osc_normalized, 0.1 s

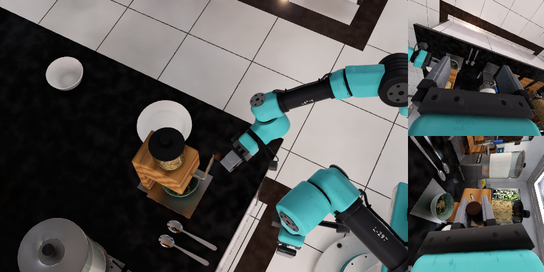R 710 -8 241, 50 84 -24, 4 25 97, 23. L 493 195 490, 0 0 -100, 0 100 0, 94. Camera 554 505 1648, 16 -38 -91, -95 -32 -4

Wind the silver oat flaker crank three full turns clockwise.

[-0.004, -0.003, -0.124, 0.000, 0.000, 0.000, 0.60, 0.000, 0.000, 0.000, 0.000, 0.000, 0.000, -1.00]
